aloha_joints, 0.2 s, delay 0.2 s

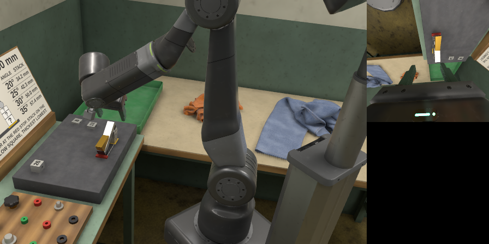R joints -41 20 106 -37 58 -72, 464 131 182, 35 -36 -86, 73 69 0, 64. Torso joints 498. Base. Camera -383 552 745, 65 -55 -52, -60 -80 8
[-0.711, 0.354, 1.854, -0.637, 1.007, -1.249, 0.58, 0.498, 0.000, 0.000, 0.000]

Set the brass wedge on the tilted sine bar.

done
